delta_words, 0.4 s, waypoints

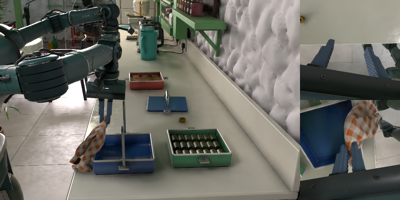R -136 390 909, -9 100 0, -99 -9 -6, 9. L -162 322 1370, 0 100 0, -19 0 -98, 60. Base. Camera 534, 0 34 94, 100 0 0

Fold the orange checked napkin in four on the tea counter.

R right 49 down 29 away 3 tipleft 4 close 9 L right 0 B500500500
